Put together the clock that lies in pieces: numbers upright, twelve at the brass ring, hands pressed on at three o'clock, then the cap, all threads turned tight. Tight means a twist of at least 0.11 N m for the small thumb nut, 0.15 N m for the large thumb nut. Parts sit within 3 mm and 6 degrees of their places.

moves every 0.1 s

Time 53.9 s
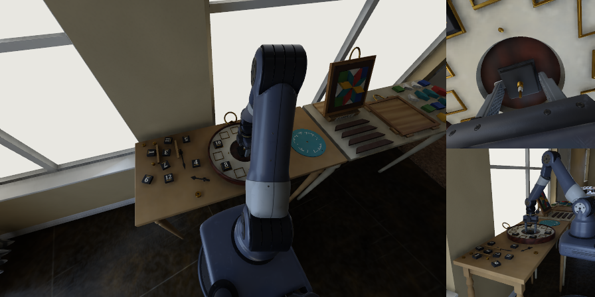C554 R530677375500600500530500405066e529547332

R502473500
R504467502500502500500
R516472509500509500500
R530482516500516500500
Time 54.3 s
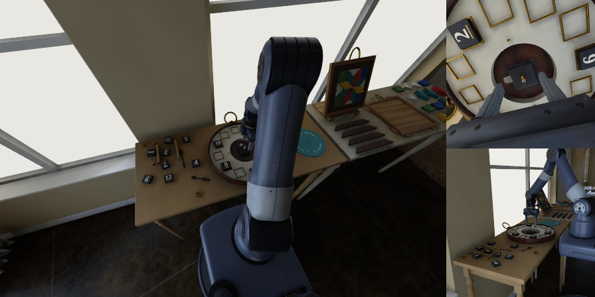C554 R535665378500600500521500402066e531541325

R542493522500523500500
R550501526500527500534
R553507527499529500500
R555509528500530500500
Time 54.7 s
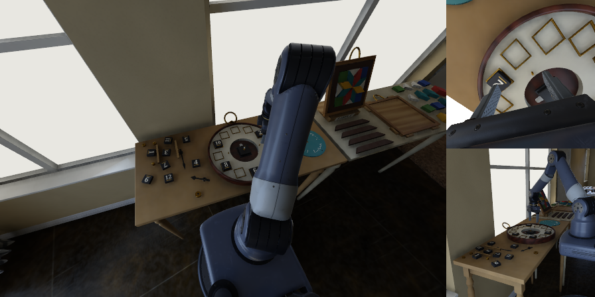C554 R556665389499600500480499402084e541546330

R554510528500529499500
R554510527500529499500
R553510527500529500500
R554510528500529500500
